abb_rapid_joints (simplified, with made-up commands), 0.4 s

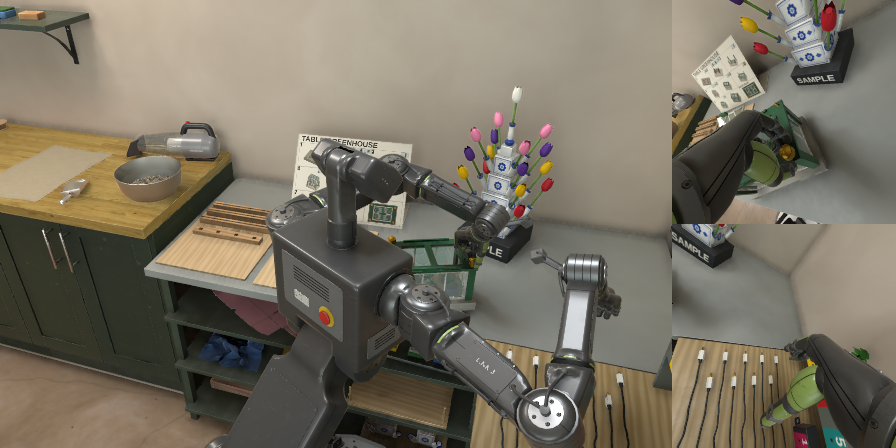R joints 89 105 -61 127 -88 78 -156, 333 -420 254, 0 0 -100, 100 0 0, 96, tips 15 -12 123, 21 106 124, 4 106 125, -13 107 122, -28 104 102. L joints 103 -9 -98 78 81 -112 138, 458 -63 168, 0 0 -100, -56 -83 0, 28, tips 15 -26 124, 24 -68 126, 6 -68 125, -10 -40 66, -21 -39 59. Torso joints 367. Base. Camera -652 -739 1065, 57 63 -53, 74 -67 -1
T_ROB_R: MoveAbsJ [89.0,104.6,-61.0,126.7,-87.7,78.4,-155.8], v10, fine, tool0;
T_ROB_R: g_MoveTo 96.0;
T_ROB_R: Set_thumb [15.0,-12.1,123.1];
T_ROB_R: Set_index [21.1,105.7,124.2];
T_ROB_R: Set_middle [4.0,106.3,125.3];
T_ROB_R: Set_ring [-12.5,106.7,121.6];
T_ROB_R: Set_little [-28.1,104.4,102.2];
T_ROB_L: MoveAbsJ [103.2,-8.8,-97.8,78.4,80.9,-111.7,138.5], v10, fine, tool0;
T_ROB_L: g_MoveTo 27.8;
T_ROB_L: Set_thumb [15.0,-25.6,124.2];
T_ROB_L: Set_index [23.8,-68.4,125.6];
T_ROB_L: Set_middle [6.3,-68.4,125.3];
T_ROB_L: Set_ring [-10.2,-40.0,65.8];
T_ROB_L: Set_little [-21.3,-39.3,59.4];
Set_torso [366.8];
Set_base [0.0,0.0,0.0];

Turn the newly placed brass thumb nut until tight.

T_ROB_R: Set_thumb [14.9,-12.0,123.1];
T_ROB_L: MoveAbsJ [104.1,-4.6,-97.9,86.9,76.4,-106.2,129.3], v100, fine, tool0;
T_ROB_L: g_MoveTo 17.0;
T_ROB_L: Set_thumb [15.0,-30.6,124.2];
T_ROB_L: Set_index [23.8,-62.4,125.6];
T_ROB_L: Set_middle [6.3,-62.4,125.3];
T_ROB_L: Set_ring [-10.3,-39.9,65.7];
T_ROB_L: Set_little [-21.0,-39.3,59.5];
